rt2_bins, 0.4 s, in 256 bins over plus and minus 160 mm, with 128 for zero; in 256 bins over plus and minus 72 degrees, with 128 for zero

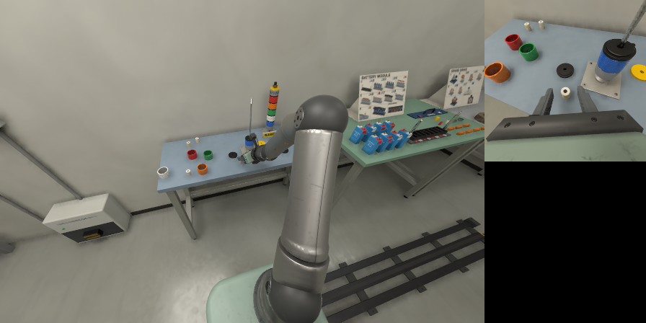R 643 -57 804, 70 32 -64, 42 -91 0, 47. Base. Camera 11 128 1395, 70 -20 -69, -27 -96 0

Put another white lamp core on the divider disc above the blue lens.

0 139 134 102 128 128 128 147 128 128 128
